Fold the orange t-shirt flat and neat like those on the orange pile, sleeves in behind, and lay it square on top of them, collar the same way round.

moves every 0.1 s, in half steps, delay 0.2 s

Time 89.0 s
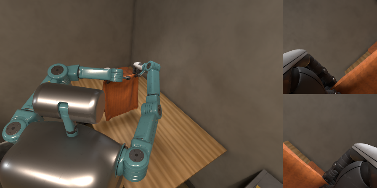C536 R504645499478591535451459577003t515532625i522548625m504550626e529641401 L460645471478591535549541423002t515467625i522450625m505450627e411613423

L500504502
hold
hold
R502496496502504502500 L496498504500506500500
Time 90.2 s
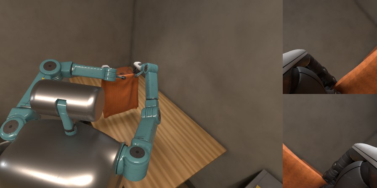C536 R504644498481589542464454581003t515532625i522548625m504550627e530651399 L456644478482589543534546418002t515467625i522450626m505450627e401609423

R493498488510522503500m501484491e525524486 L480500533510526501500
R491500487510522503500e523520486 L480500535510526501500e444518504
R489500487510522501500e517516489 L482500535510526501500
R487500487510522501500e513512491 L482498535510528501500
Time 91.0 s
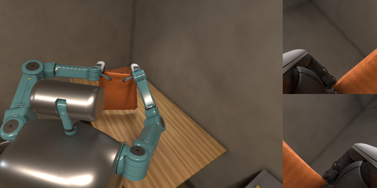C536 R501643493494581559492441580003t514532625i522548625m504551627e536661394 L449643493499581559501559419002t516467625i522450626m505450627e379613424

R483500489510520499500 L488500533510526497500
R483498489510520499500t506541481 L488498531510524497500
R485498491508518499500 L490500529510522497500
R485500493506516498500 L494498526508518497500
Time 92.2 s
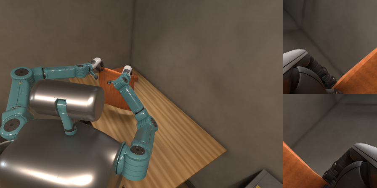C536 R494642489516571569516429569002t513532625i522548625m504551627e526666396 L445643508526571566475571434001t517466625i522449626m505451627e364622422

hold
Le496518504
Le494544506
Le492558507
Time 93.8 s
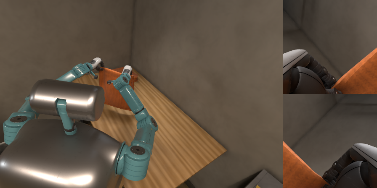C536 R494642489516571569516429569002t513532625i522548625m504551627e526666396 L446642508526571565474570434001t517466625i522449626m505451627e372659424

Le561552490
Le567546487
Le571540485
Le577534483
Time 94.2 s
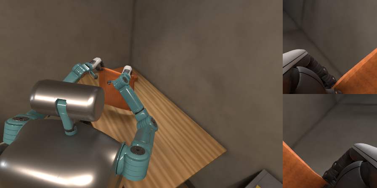C536 R494642489516571569516429569002t513532625i522548625m504551627e526666396 L445643508526571565474570434001t517466625i522449626m505451627e383671423

Le573526483
hold
hold
hold
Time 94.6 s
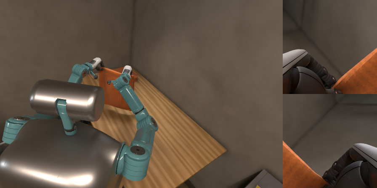C536 R494642489516571569516429569002t513532625i522548625m504551627e526666396 L445643508526571565474570434001t517466625i522449626m505451627e399678419

hold
hold
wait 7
B503504495
B508512485
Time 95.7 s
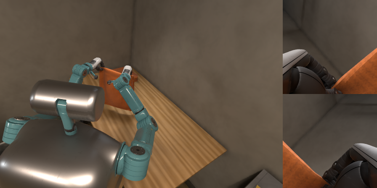C536 R494642489516571569516429569002t513532625i522548625m504551627e526666396 L445642508526571565474570434001t517466625i522449626m505451627e400678419

B514521473
B520529463
B525536454
B530542446
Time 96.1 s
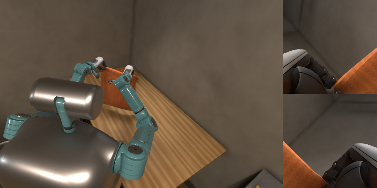C536 R497642491519571568519429568002t513532625i522548625m504551628e525666396 L450642512529571564471571435001t518466625i522449626m505451627e400678425

B534546439
B537550434
R500502502500502500500 B539552431
B539552430
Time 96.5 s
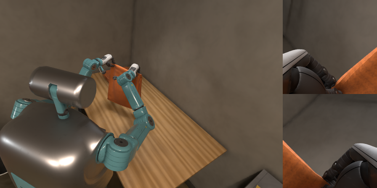C536 R509642498530571564530429564002t512532625i522548625m504551628e522666400 L466642527539571559461570441001t518466625i522449626m505451627e403678449

R500500500 B538552431
B536550435
B534546439
B530541445
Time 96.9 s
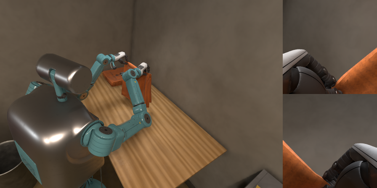C536 R527642504543571556544429556002t512532625i522547625m504551628e518666406 L490643542551571549449570450001t518466625i522449626m505451627e412678479

B526535453
B520528463
B514521474
B508512484
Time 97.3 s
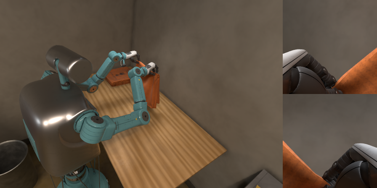C536 R541642506552571548553429547002t511532625i522547625m504551628e516666411 L512643550558571539441570460001t519466625i522449626m505452626e425678501

hold
hold
hold
hold
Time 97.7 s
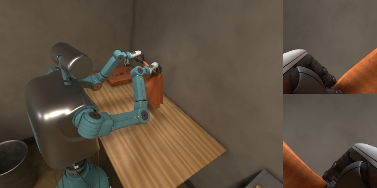C536 R546642506555571545555429544002t511532624i522547625m504551628e515666413 L520643551560571536439570463001t519466625i522449626m505452626e429678508

hold
hold
hold
hold
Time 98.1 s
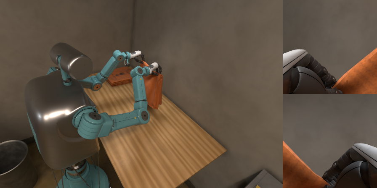C536 R546642506555571545555429544002t511532624i522547625m504551628e515666412 L519643551560571536439570463001t519466625i522449626m505452626e429678507

B501504500
B502510500
B503518500
B504526501
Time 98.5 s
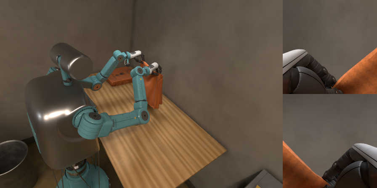C536 R546642506555571545555429544002t511532624i522547625m504551628e515666413 L519642551560571536439570463001t519466625i522449626m505452626e429678508

B505533501
B507539501
B508545501
B509550501
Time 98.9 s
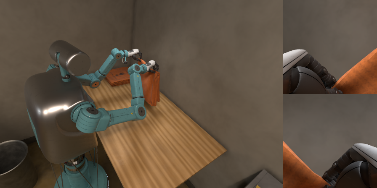C536 R540642516555571545555429544002t511532624i522547625m504551628e510666423 L513642561560571537439570463001t519466625i522449626m505452626e423678517

B509555501
B510559501
B511563501
B511566501
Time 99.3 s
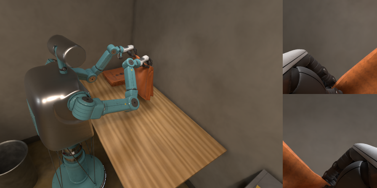C536 R529642536554571545555429545002t511532624i522547625m504551628e498666442 L502642580560571537439570463001t519466625i522449626m505452626e412678537

B511567501
B511568501
B512569501
B512568501
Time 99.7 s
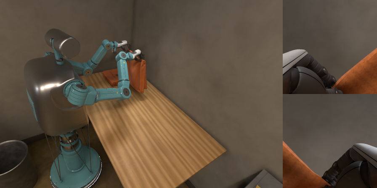C536 R514642562554571545555429545002t511532624i522547625m504551628e484666468 L486643607560571537440570463001t519466625i522449626m505452626e397678562

B511567501
B511564501
B511561501
B510558501
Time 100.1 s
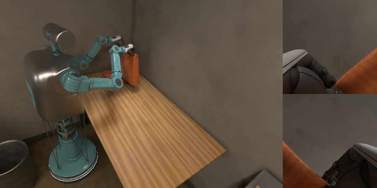C536 R498642589554571545555429545002t511532624i522547625m504551628e468666495 L470643634560571537440570462001t519466625i522449626m505452626e381678589

B509554501
B508548501
B507542501
B506536501
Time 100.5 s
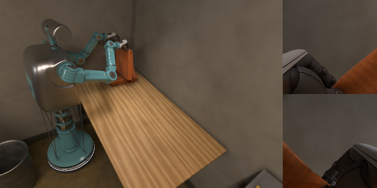C536 R484642613554571546554429545002t511532624i522547625m504551628e455666518 L457643657560571537440570462001t519466625i522449626m505452626e367678612

B505530501
B504523500
B503515500
B501508500
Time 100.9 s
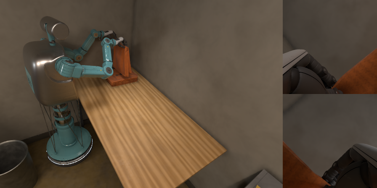C536 R475642628554571546554429545002t511532624i522547625m504551628e446666533 L447643672560571537440570462001t519466625i522449626m505452626e358678627

hold
hold
hold
hold
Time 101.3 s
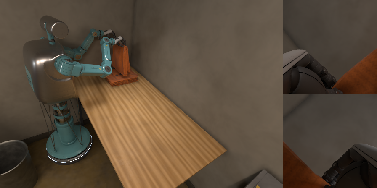C536 R473642631554571546554429545002t511532624i522547625m504551628e444666537 L445643676560571537440570462001t519466625i522449626m505452626e356678630

hold
hold
hold
hold
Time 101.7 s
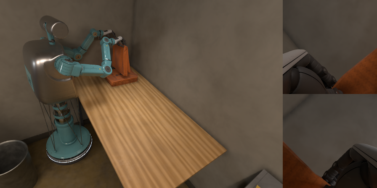C536 R473642631554571546554429545002t511532624i522547625m504551628e444666537 L445643675560571537440570462001t519466625i522449626m505452626e356678630

hold
hold
hold
hold
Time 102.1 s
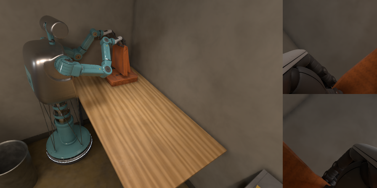C536 R473642631554571546554429545002t511532624i522547625m504551628e444666537 L445643675560571537440570462001t519466625i522449626m505452626e356678630

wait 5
R483500483 L483500483e484510507
R468502466 L468500466e469516514
R466500464 L465498462e463514519
R482498477500500498500 L480498475502500498500e471502518
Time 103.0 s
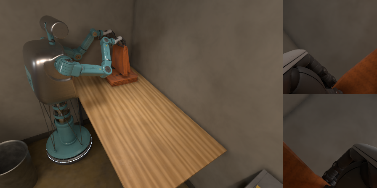C536 R472642630554571546554429545002t511532624i522547625m504551628e444667536 L444643674560571537440570462001t519466625i522449626m505452626e355679631

R535500516502500496500 L535500516504500496500e501482512
R588500554505500492500 L582498563505498492500e523452518
R607502577509500489500 L607502577507500487500e537434518
R486502495498500502500 L498500504500500498500
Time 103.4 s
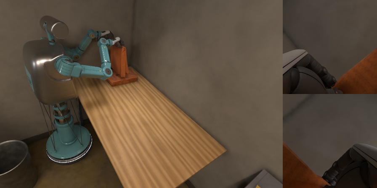C536 R471642625555569546553428545002t511532624i522547625m504551628e445669534 L443642669561569539441572463001t519466625i522449626m505452626e350679634

L501506508
L496502504500500500500
hold
hold
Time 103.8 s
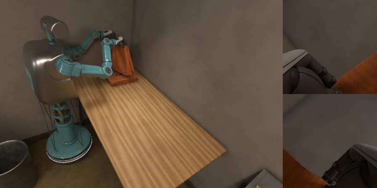C536 R474642629556569547552427544002t511532624i522547625m504552628e444668535 L447643672562569538442573463001t519466625i522449626m505452626e352678634

hold
hold
hold
hold
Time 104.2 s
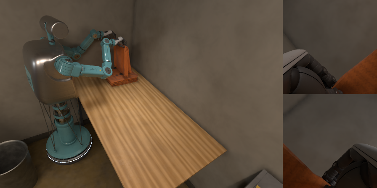C536 R475642629556569547553427545002t511532624i522547625m504552628e444668535 L447643672561569539442572463001t519466625i522449626m505452626e352678634

hold
hold
hold
hold
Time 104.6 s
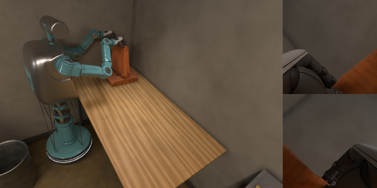C536 R474642629555569547553427545002t511532624i522547625m504552628e444668535 L447643672561569539442572463001t519466625i522449626m505452626e352678634

hold
hold
hold
hold
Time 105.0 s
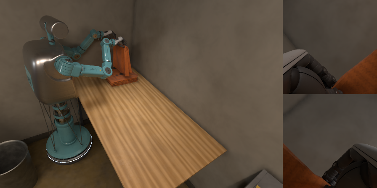C536 R474642629555569547552427545002t511532624i522547625m504552628e444668535 L447643672561569539442572463001t519466625i522449626m505452626e352678634

hold
hold
hold
hold
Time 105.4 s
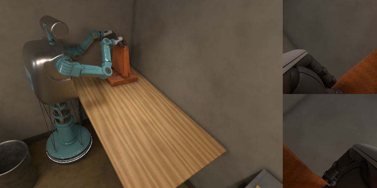C536 R474642629555569547553427545002t511532624i522547625m504552628e444668535 L447643672561569539442572463001t519466625i522449626m505452626e352678634

hold
hold
hold
hold
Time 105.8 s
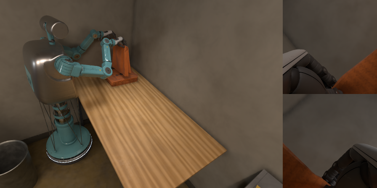C536 R474642629555569547553427545002t511532624i522547625m504552628e444668535 L447643672561569539442572463001t519466625i522449626m505452626e352678634

hold
hold
hold
hold
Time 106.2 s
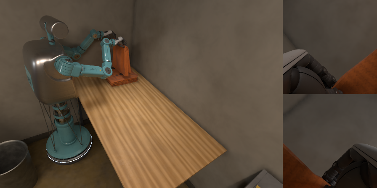C536 R474642629555569547553427545002t511532624i522547625m504552628e444668535 L447643672561569539442572463001t519466625i522449626m505452626e352678634

hold
hold
hold
hold
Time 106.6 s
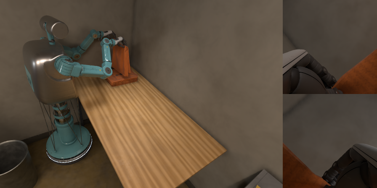C536 R474642629555569547553427545002t511532624i522547625m504552628e444668535 L447643672561569539442572463001t519466625i522449626m505452626e352678634

hold
hold
hold
L498498504e509504489
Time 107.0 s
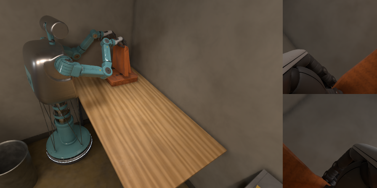C536 R474642629555569547553427545002t511532624i522547625m504552628e444668535 L447643672561569539442572463001t519466625i522449626m505452626e352678634

Le520510477
Le522510472
hold
hold
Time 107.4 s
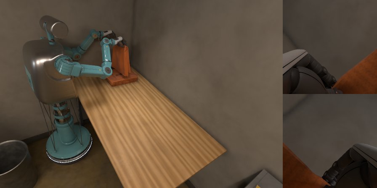C536 R474642629556569547552428545002t511532624i522547625m504552628e444668535 L446643673561569539442573463001t519466625i522449626m505452626e354679632

L498500502
hold
hold
hold
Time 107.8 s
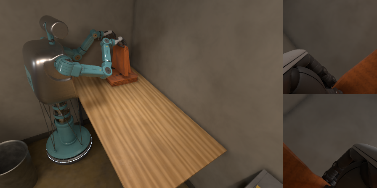C536 R474642629556569547552427545002t511532624i522547625m504552628e444668535 L447643672561569539442573463001t519466625i522449626m505452626e355679630

B499493502
B498480508
B498468513
R505498492502500500500i496476486 B497465513
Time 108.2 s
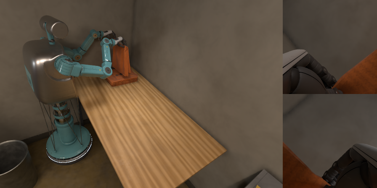C536 R474642629556569547552428545002t511532624i522547625m504552628e445668534 L446643672561569539442573463001t519466625i522449626m505452626e355679629

B498474510
hold
hold
hold
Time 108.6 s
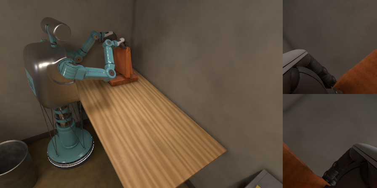C536 R480642621554568549551427546002t511532624i521547625m504552628e453668527 L450642664560569541443573461001t519466625i522449626m505452626e360679619

hold
hold
hold
hold
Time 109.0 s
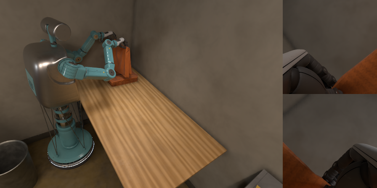C536 R478642623554569549550427546002t511532624i521547625m504552628e452668528 L449643665560569541443573461001t519466625i522449626m505452626e359679619

R478500503 L480498507500496500500e485500513
R456498507498498502500 L463498513498490502500e470500524
R443498510496498504500 L451498517498488504500e469500522
R447496510 L455498515498490504500
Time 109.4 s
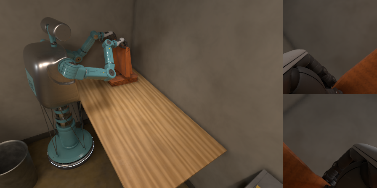C536 R477642623554569549551427546002t511532624i521547625m504552628e452668528 L448642665559569542444573460001t519466625i522449626m505452626e358679620

R470498504498500502500 L474498508498494502500
R490500501 L492498503
hold
hold
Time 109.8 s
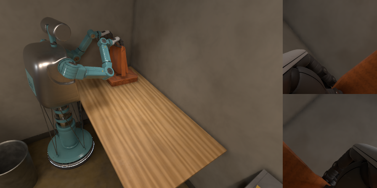C536 R467642625552570548551429548002t511532624i521547625m504551628e448668532 L439642668555571545445571455001t519466625i522449626m505452626e354680623

hold
hold
hold
hold
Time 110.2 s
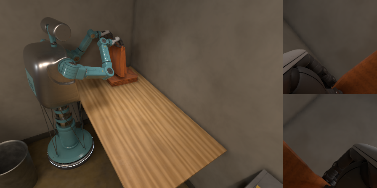C536 R467642625552571548552429548002t511532624i521547625m504551628e448668532 L439642669555571545445571455001t519466625i522449626m505452626e354680623

hold
hold
hold
hold
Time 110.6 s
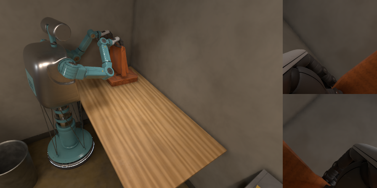C536 R467642625552571548552429548002t511532624i521547625m504551628e448668532 L439642669555571545445571455001t519466625i522449626m505452626e354680623

hold
hold
hold
hold
